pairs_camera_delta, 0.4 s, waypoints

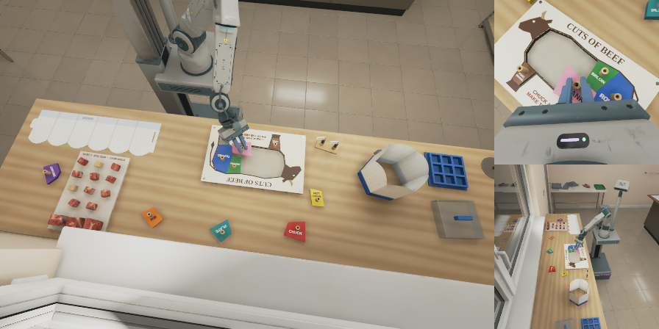R -19 -67 971, 36 73 58, -81 55 -20, 14. Base. Camera 1827, 0 -34 -94

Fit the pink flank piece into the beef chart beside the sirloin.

position x=-1 y=+12 z=+29 grip=-14 | base forward=+0 left=+0 turn_left=+0.0
